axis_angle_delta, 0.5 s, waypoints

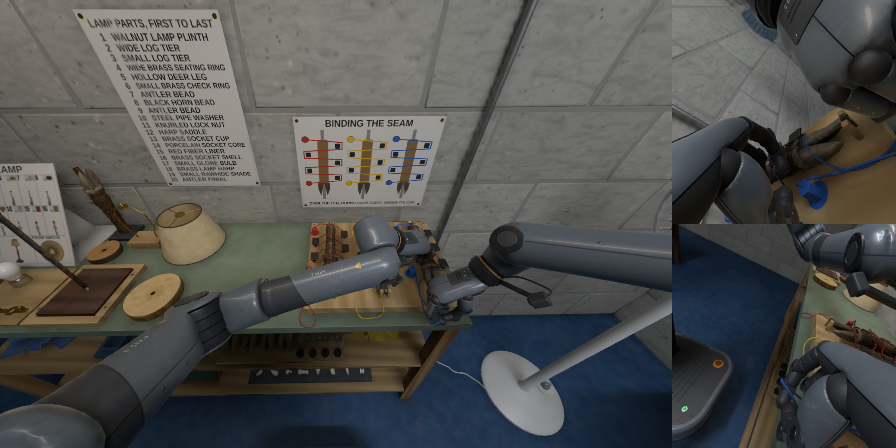R 379 -236 789, -21 -2 -98, 13 99 -5, 0, tips 15 42 108, 24 49 109, 6 45 63, -14 43 57. L 540 -209 805, 28 -15 -95, -31 92 -24, 4, tips 18 -32 108, 25 -61 109, 6 -44 75, -13 -41 66. Base. Head 0 40. Camera 135 0 1277, 77 0 -64, 0 -100 0

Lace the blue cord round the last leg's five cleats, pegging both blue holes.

right position: 0.0 0.0 0.0; rotation: 0.23 0.97 0.04 0.1; thumb: 0.4 0.7 -0.3; index: -0.1 -0.7 -0.5; middle: 0.0 -0.1 0.1; ring: 0.0 0.0 0.0
left position: -1.1 2.9 6.4; gripper: 0.4; thumb: 0.0 0.0 0.0; index: 0.0 0.0 0.0; middle: 0.0 0.0 -0.1; ring: 0.0 0.0 0.0
base: 0.0 0.0 -0.1
